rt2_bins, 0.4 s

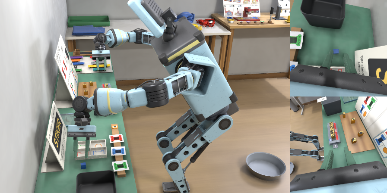R 495 -290 891, 0 71 -70, 100 0 0, 34. L 609 534 851, 9 56 -82, 99 -13 1, 33. Base. Camera 529 1625 1672, -14 -88 -46, -99 15 2

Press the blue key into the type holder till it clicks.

0 128 128 128 128 128 128 176 127 129 127 128 129 136 178 128 128 128
